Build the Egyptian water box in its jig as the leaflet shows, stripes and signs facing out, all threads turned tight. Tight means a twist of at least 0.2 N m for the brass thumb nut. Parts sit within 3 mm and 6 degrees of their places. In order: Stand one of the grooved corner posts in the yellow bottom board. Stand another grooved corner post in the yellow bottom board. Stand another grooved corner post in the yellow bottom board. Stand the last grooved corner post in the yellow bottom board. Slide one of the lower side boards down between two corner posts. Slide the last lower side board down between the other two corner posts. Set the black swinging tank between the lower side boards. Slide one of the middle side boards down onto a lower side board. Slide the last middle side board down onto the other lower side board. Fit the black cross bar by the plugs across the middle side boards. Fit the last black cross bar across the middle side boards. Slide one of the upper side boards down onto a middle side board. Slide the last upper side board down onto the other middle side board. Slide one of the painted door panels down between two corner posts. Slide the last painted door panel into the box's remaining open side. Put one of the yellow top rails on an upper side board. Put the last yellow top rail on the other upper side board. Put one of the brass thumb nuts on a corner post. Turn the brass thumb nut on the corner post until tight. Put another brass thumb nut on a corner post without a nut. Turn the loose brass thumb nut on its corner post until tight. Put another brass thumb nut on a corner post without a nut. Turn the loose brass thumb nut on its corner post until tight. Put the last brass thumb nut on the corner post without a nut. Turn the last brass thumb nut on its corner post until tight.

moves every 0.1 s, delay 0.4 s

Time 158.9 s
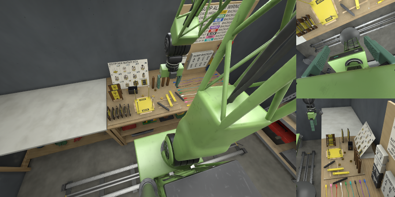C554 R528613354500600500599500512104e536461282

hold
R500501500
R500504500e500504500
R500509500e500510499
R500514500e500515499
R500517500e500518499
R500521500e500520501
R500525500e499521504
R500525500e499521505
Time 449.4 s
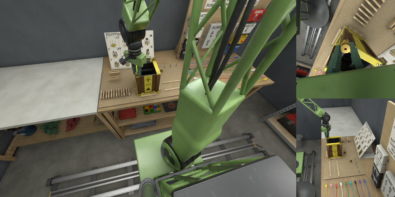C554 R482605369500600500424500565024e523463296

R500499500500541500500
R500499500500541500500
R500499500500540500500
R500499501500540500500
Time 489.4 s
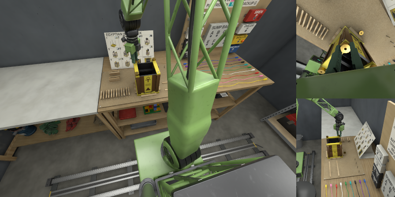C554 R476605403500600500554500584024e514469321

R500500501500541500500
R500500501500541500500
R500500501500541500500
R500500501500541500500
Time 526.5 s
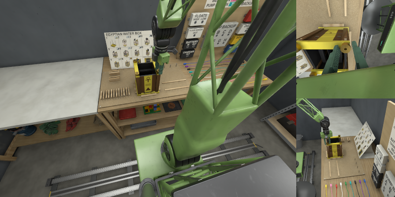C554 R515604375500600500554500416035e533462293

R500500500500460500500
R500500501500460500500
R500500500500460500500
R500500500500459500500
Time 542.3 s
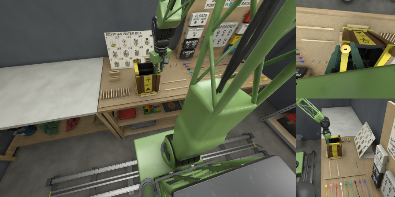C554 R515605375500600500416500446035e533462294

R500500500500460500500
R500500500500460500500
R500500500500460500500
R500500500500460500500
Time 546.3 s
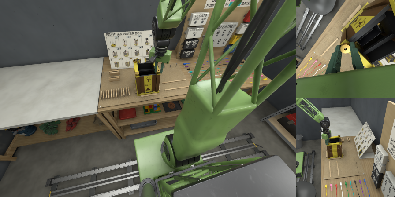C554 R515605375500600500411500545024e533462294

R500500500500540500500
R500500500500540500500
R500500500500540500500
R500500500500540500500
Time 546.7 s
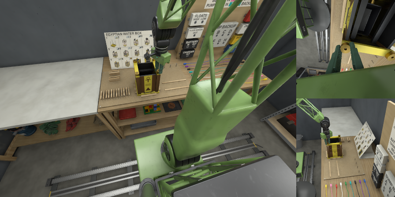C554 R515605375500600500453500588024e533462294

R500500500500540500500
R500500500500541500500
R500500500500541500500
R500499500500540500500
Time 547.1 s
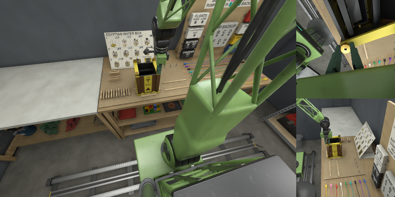C554 R515605375500600500511500599024e533462294

R500499500500540500500
R500499500500540500500
R500499500500540500500
R500499500500540500500
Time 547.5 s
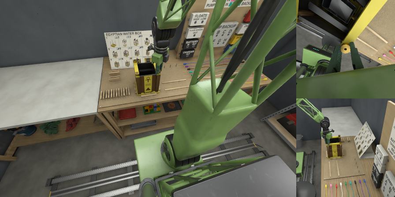C554 R515605375500600500566500575024e533462294

R500499500500540500500
R500499500500541500500
R500499500500538500500
R500499500500529500500
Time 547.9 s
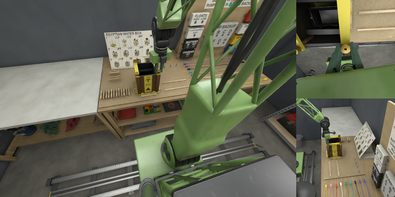C554 R515605375500600500597500524024e533462294

R500499500500519500500
R500499500500509500500
hold
hold
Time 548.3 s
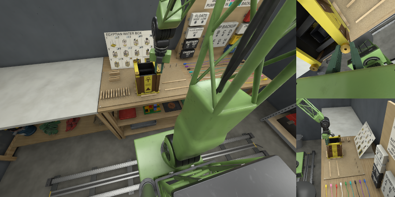C554 R515605375500600500595500468024e533462294

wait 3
R500498500
hold
hold
R500498500500508500500
R500498500500517500500
R500498500500528500500
R500498500500537500500
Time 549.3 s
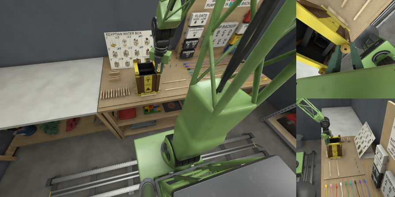C554 R515605375500600500590500457024e533462294

R500498500500541500500
R500498500500542500500
R501498500500540500500
R501498500500530500500
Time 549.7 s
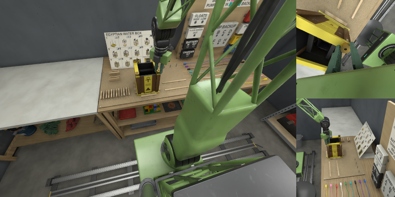C554 R515605375500600500572500431024e533462294

R500498500500519500500
R500498500500510500500
hold
hold
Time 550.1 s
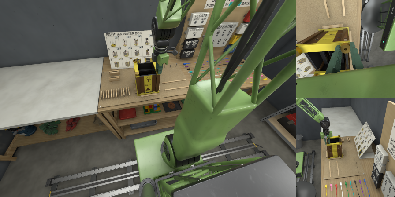C554 R515605375500600500522500403024e533462294

R501499500500507500500
R501499500500513500500
R500498501500515500500
R500498501500514500500
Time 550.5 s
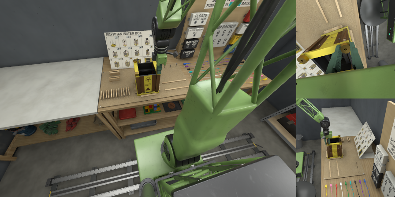C554 R515605375500600500511500401024e533462294

R500499501500509500500
hold
hold
R500499500500501500510
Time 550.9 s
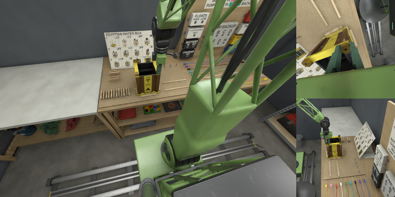C554 R515605375500600500496500400026e533462294

hold
hold
hold
R500499500
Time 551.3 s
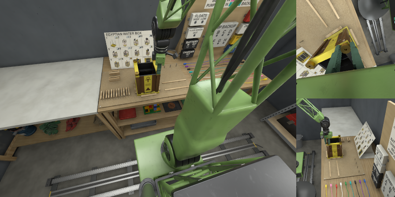C554 R515605375500600500491500400027e533462294

R500494500
R500486500
R500474500
R500464500500500500534
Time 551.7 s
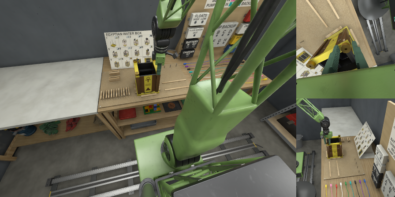C554 R515605375500600500490500401036e533462294

R500457500
R500453500
R500455500
R500460500
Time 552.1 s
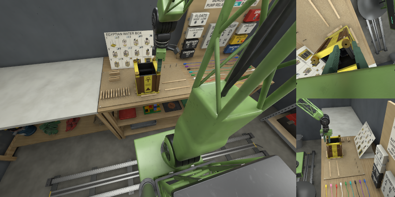C554 R515594375500600500490500401036e534461286

R500470501500500500500
R500481500
R500491500
hold
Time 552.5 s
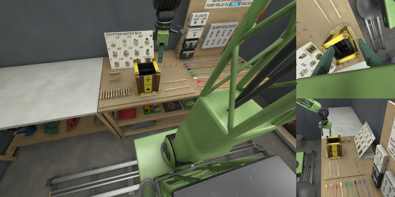C554 R515575375500600500490500401070e537460274

hold
hold
hold
hold
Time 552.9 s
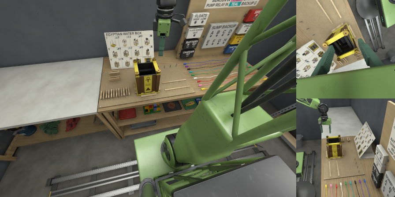C554 R515570375500600500490500401070e537460272

hold
R499501500
hold
R500501500
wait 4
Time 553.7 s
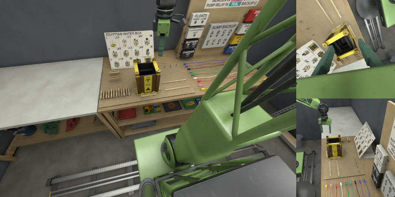C554 R515570375500600500490500401070e537460272

hold
hold
hold
hold
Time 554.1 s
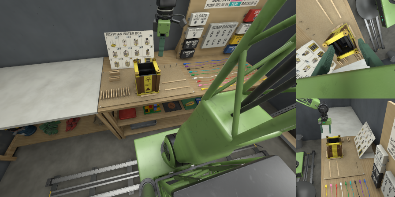C554 R515570375500600500490500401070e537460272

hold
hold
hold
hold
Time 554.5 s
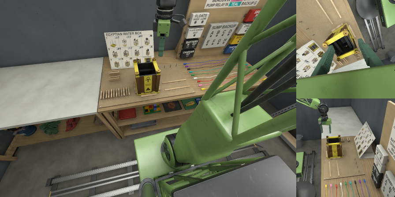C554 R515570375500600500490500401070e537460272

done
